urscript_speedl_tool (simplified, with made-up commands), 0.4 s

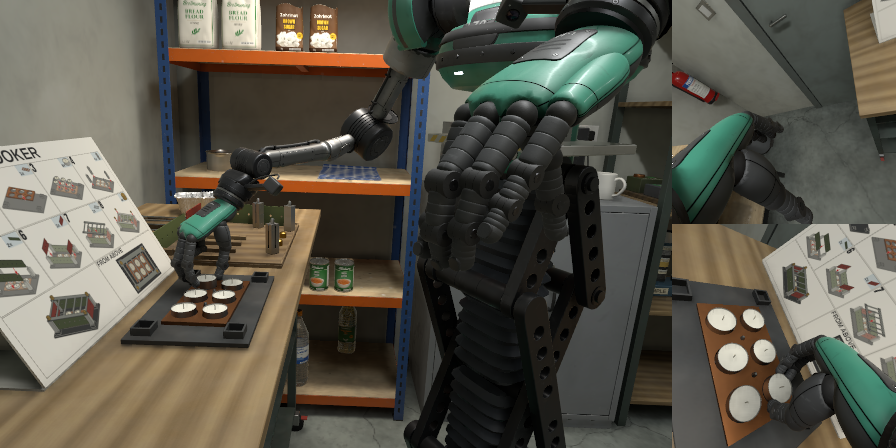R -223 297 777, 0 100 1, -75 0 -67, 32, tips 15 23 124, 24 70 125, 6 70 125, -10 42 56, -22 42 51. L 114 78 303, 1 100 -1, 88 0 48, 96, tips 15 12 123, 21 -106 124, 4 -106 125, -13 -107 122, -28 -104 102. Base. Camera 1191, 1 24 97, 100 -3 0

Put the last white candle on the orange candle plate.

right: speedl(in_tool([0.000, 0.000, 0.007, 0.00, 0.00, 0.00]), a=5)
right: rq_move(209)
right: set_thumb([0.001, -0.003, 0.000])
right: set_index([0.000, 0.000, 0.000])
right: set_middle([0.000, 0.000, 0.000])
right: set_ring([0.001, 0.003, -0.002])
right: set_little([0.000, 0.000, 0.000])
left: speedl(in_tool([0.000, 0.000, 0.000, 0.00, 0.00, 0.00]), a=5)
left: rq_move(0)
left: set_thumb([0.000, 0.000, 0.000])
left: set_index([0.000, 0.000, 0.000])
left: set_middle([0.000, 0.000, 0.000])
left: set_ring([0.000, 0.000, 0.000])
left: set_little([0.000, 0.000, 0.000])
set_base([0.000, 0.000, 0.000])
